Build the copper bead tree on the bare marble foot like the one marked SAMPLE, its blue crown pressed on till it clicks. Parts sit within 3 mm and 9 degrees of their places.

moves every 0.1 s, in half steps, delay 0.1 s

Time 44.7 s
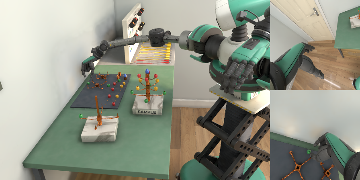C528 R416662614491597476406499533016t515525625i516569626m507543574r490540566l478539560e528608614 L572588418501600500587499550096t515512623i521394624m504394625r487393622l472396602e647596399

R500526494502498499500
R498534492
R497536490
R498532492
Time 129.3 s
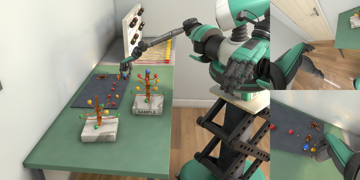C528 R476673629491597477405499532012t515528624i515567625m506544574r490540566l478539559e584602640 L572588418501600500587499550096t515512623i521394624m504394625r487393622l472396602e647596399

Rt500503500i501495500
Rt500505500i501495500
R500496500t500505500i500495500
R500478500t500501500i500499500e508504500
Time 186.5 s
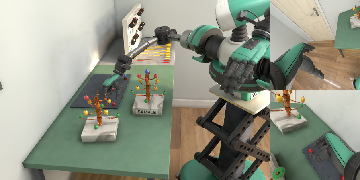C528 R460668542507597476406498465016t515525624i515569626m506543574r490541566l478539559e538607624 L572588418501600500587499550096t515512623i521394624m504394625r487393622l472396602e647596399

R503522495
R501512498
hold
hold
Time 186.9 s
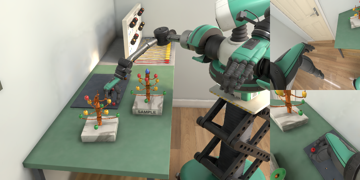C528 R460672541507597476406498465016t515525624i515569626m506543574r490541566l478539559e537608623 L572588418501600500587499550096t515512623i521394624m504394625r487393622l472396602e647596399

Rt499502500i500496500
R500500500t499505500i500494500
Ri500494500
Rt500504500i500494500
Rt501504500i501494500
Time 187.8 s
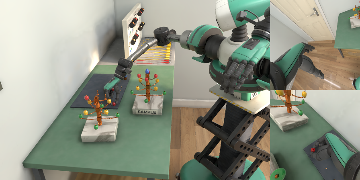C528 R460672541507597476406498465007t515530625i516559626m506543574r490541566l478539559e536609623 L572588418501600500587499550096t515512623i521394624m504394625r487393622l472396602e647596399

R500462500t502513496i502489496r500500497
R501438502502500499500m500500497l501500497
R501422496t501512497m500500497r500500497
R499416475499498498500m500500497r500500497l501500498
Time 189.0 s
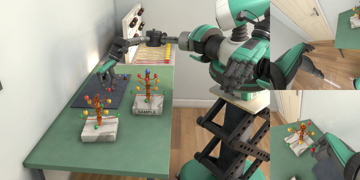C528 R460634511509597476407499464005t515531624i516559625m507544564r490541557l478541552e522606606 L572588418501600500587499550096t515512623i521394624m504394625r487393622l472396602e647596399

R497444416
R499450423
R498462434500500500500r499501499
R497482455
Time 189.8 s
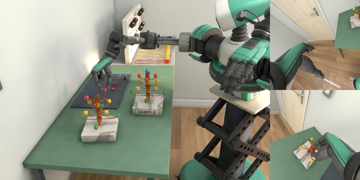C528 R459623489509597476407500464005t515532624i516559625m507545563r490543556l478542551e513602583 L572588418501600500587499550096t515512623i521394624m504394625r487393622l472396602e647596399

hold
hold
R502500487
R504502476
R503504480
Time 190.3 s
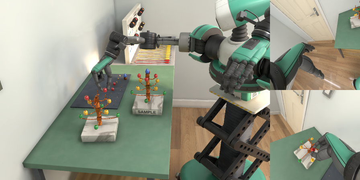C528 R459623489509597476407499464005t515532624i516559625m507545563r490543556l478542551e512602582 L572588418501600500587499550096t515512623i521394624m504394625r487393622l472396602e647596399

R500506494
R501506502
R501506502
R500506500
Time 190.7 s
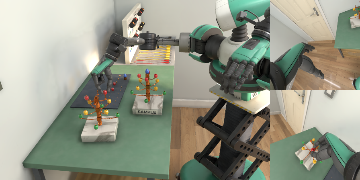C528 R459624486509597476407499464005t515532624i516559625m507545563r490543556l478542551e512602581 L572588418501600500587499550096t515512623i521394624m504394625r487393622l472396602e647596399

R502508499
R502508499
R500506500
R501504502
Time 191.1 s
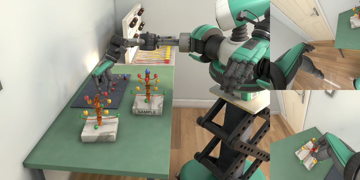C528 R459625486509597476407499464005t515532624i516559625m507545563r490543556l478542551e512603581 L572588418501600500587499550096t515512623i521394624m504394625r487393622l472396602e647596399

R501502502
hold
hold
R500500500
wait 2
R500504500e501494502
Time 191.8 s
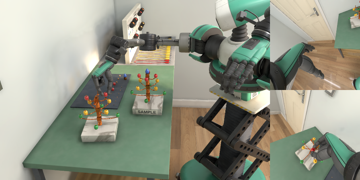C528 R459626486509597476407499464005t515532624i516559625m507545563r490543556l478542551e512603581 L572588418501600500587499550096t515512623i521394624m504394625r487393622l472396602e647596399

R499510498
R500512500
R500512500
hold
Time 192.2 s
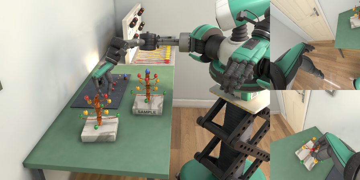C528 R459628485509597476407499464005t515532624i516559625m507545563r490543556l478542551e512603582 L572588418501600500587499550096t515512623i521394624m504394625r487393622l472396602e647596399

hold
hold
R500500500t501506498i500495498
R500502500t500501500i500499500
Rt500499500i500501500
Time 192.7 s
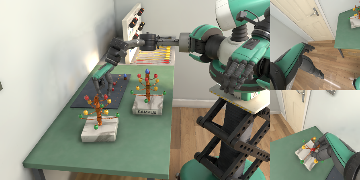C528 R459629485509597476407499464005t515532624i516559625m507545563r490543556l478542551e512603582 L572588418501600500587499550096t515512623i521394624m504394625r487393622l472396602e647596399

R501496502t500498500i500501500
R500480506t500498500i500502500
R498464515t500497500i500502500
R498470542500502500500t500494500i499507500m500499504r500500503l500499501
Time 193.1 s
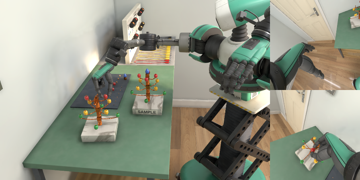C528 R459628486509597476407499464009t515529624i516561626m507545563r490543556l478542551e512603582 L572588418501600500587499550096t515512623i521394624m504394625r487393622l472396602e647596399

R498486571502506499500t500496500r500499504l501498505
R497506590500508500500m500499508r500498507l500499504
R497522599500508500500i500502500l500499503
R500530602500508500500r500501503l500500502
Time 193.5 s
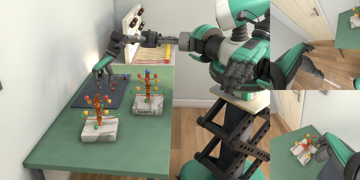C528 R458625499507597476405499468016t515525624i515568626m507544567r490541560l478540555e515603592 L572588418501600500587499550096t515512623i521394624m504394625r487393622l472396602e647596399

R500530602500510500500m500500502r500500502
R500532600500510500500m500500502r500500502l501500502
R500532600502510499500m499500502r500499502
R500532602502510499500m499500502l500500502
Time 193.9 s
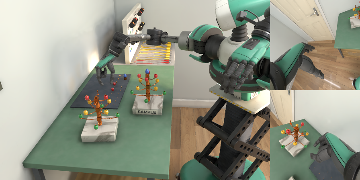C528 R458631521505597475403499475016t515525624i515569626m507543572r490541564l478540557e524605610 L572588418501600500587499550096t515512623i521394624m504394625r487393622l472396602e647596399

R500532602500508500500
R500532600499508498500r500500501l500500501
R500530600500510500500
R500530600500510500500
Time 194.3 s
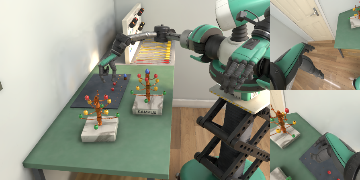C528 R457639544504597475402499481016t515525624i515569626m506543574r490540566l478540559e537604623 L572588418501600500587499550096t515512623i521394624m504394625r487393622l472396602e647596399

R500532600500510500500
R500532600500510500500
R500532602500510500500e549498527
R500534600500510500500e548496522
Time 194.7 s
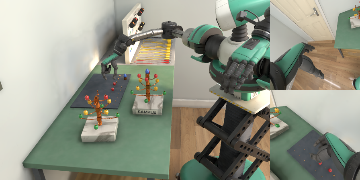C528 R457646565502597475401499489016t515525624i515569626m506543574r490540566l478540559e549601631 L572588418501600500587499550096t515512623i521394624m504394625r487393622l472396602e647596399

R498536594500510500500e538494516
R501548575502508499500
R499552548500508500500
R500552521
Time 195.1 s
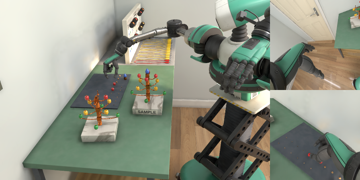C528 R456654585500597475400499496016t515525624i515569626m506543574r490540566l478540559e557600635 L572588418501600500587499550096t515512623i521394624m504394625r487393622l472396602e647596399

R499538504
R501520496
R501506498
hold
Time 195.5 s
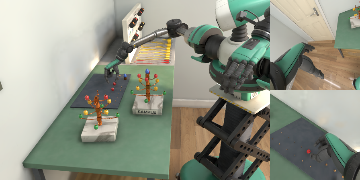C528 R456663588500597474400499498016t515525624i515569626m506543574r490540566l478540559e557600635 L572588418501600500587499550096t515512623i521394624m504394625r487393622l472396602e647596399

hold
hold
R499512496
R500524494500502500500
R502534491
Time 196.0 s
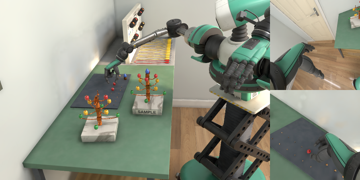C528 R456664587500597475400499498016t515525624i515569626m506543574r490540566l478540559e557600635 L572588418501600500587499550096t515512623i521394624m504394625r487393622l472396602e647596399

R501536489
R499532490
R500522494
R501512498
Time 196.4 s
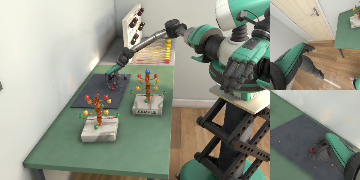C528 R457671585500597475400499499016t515525624i515569626m506543574r490540566l478540559e554601634 L572588418501600500587499550096t515512623i521394624m504394625r487393622l472396602e647596399

hold
hold
R500498500
Rt500503500i500496500
Rt500505500i500494500
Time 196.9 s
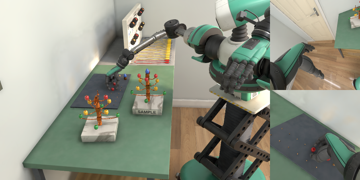C528 R457673585499597475400499499016t515525624i515569626m506543574r490540566l478540559e554601634 L572588418501600500587499550096t515512623i521394624m504394625r487393622l472396602e647596399

R500500500t500505500i500494500
Rt500505500i500493500
Rt500504500i500493500
R500500500t500504500i501493500
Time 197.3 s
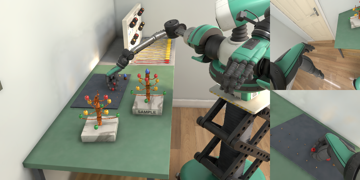C528 R457673585499597475400499499007t515530624i515561626m506543574r490540566l478540559e554601634 L572588418501600500587499550096t515512623i521394624m504394625r487393622l472396602e647596399

Rt500502499i501496498
Rt501506498i502492497m500500499r500500498l501500499
R500498500t501511497i502489496m501500497r500500497l501500497
R500478500t501512497i501488496
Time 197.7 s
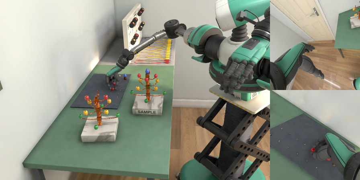C528 R457673585499597475400499499005t515531624i516559626m506543573r490541565l479540559e554601634 L572588418501600500587499550096t515512623i521394624m504394625r487393622l472396602e647596399

R501456496i501488496m500500497r500500497
R500436479m500500497r500500497l501501498
R497428455m500500497l501501498
R495430431m500500497r500500497l500501498
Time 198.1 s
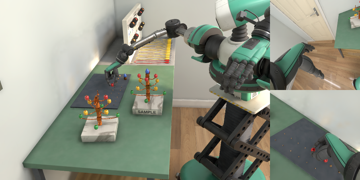C528 R456662582499597475400499499005t515532624i516559626m506543569r490540562l479540555e555600634 L572588418501600500587499550096t515512623i521394624m504394625r487393622l472396602e647596399

R494438412
R491444405m500500497r500501497l500500498
R493446402
R493444402m500500497r500501498l500501498
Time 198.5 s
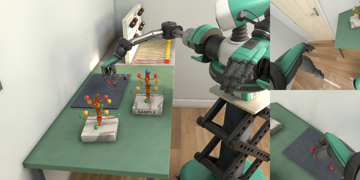C528 R455651566499597475400499499005t515532624i516559626m507544567r490541559l478541553e548602631 L572588418501600500587499550096t515512623i521394624m504394625r487393622l472396602e647596399

R493444402
R493446402m500501498r500501498
R493448402e435500442
R493446402
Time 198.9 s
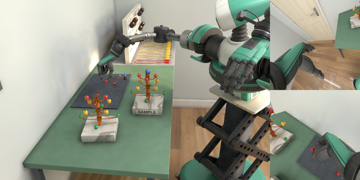C528 R454637541499597474400499499005t515532624i516559626m507544564r490542557l478542552e534605621 L572588418501600500587499550096t515512623i521394624m504394625r487393622l472396602e647596399

R493444402501498502500
R494448400
R492452400
R492460398
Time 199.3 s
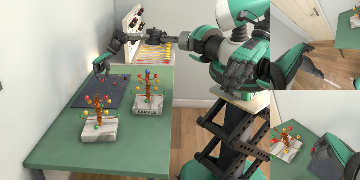C528 R452626520499597475400499498005t515532624i516559626m507545563r490542556l478542551e522603605 L572588418501600500587499550096t515512623i521394624m504394625r487393622l472396602e647597399

R493468394
R492480392
R492490392
R494498398
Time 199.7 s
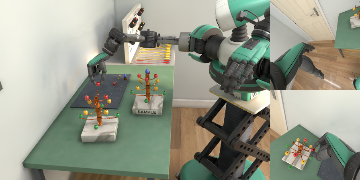C528 R450620497499597475400499498005t515532624i516559626m507545563r490542556l478542551e513601585 L572588418501600500587499550096t515512623i521394624m504394625r487393622l472396602e647596399

R495504410
R495512439
R498518470
R499512490
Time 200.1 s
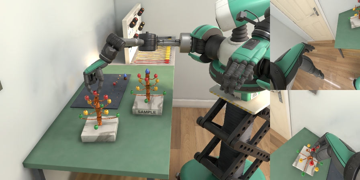C528 R449621480499597475400499498005t515532624i516559626m507545563r490542556l478542551e511599567 L572588418501600500587499550096t515512623i521394624m504394625r487393622l472396602e647597399

R499504498
hold
hold
hold
R498500486
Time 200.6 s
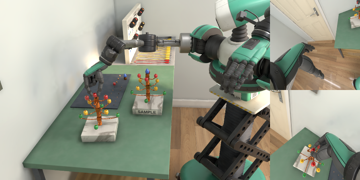C528 R449623479499597475400498498005t515532624i516559626m507545563r490542556l478542551e511600566 L572588418501600500587499550096t515512623i521394624m504394625r487393622l472396602e647597399

R495500474
R496502478
R498504492
R500506500
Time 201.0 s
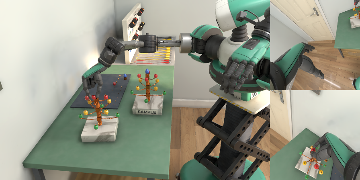C528 R448623475499597475400498498005t515532624i516559626m507545563r490542556l478542551e511600562 L572588418501600500587499550096t515512623i521394624m504394625r487393622l472396602e647597399

R501506502
R501506502t502512496r499501500l500500499
R501506502
R500508500
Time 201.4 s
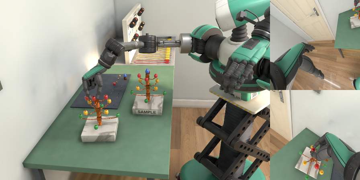C528 R448624476499597475400498498005t515532624i516559626m507545563r490542556l478542551e511600563 L572588418501600500587499550096t515512623i521394624m504394625r487393622l472396602e647597399

R500508500
hold
R500502500
hold
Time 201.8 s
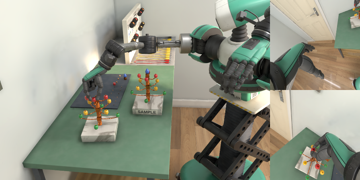C528 R448626475499597475400498498005t516532624i516559626m507545563r489543556l478542551e511601563 L572588418501600500587499550096t515512623i521394624m504394625r487393622l472396602e647597399

hold
hold
R502506501t500511497
R502512501
R501514502
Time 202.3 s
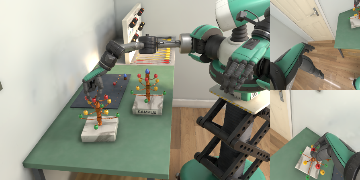C528 R449627475499597475400498498005t516532624i516559626m507545563r489543556l478542551e511601563 L572588418501600500587499550096t515512623i521394624m504394625r487393622l472396602e647597399

R501510502
hold
R500500500
hold
hold
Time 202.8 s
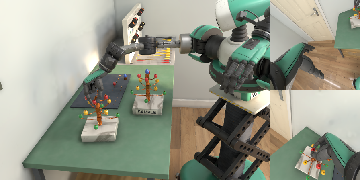C528 R448629476499597475400498498005t516532624i516559626m507545563r489543556l478542551e511602564 L572588418501600500587499550096t515512623i521394624m504394625r487393622l472396602e647597399

R500500500t500509498i501491498
R500502500t500503499i500497499
Rt500499500i500501500
R501496502
R502480506t500498500i500502500
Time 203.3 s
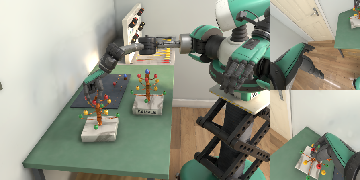C528 R448629476499597475400498498007t515531624i515560626m507545563r489543556l478542551e511602564 L572588418501600500587499550096t515512623i521394624m504394625r487393622l472396602e647597399

R502464514t500498500i500502500
R504468543502502499500t500494500i499507500m500500502r500499501l500499501
R506484571i499507499m500498504r500500503
R507504591500504500500t500497500m500499507r500499504l501498505
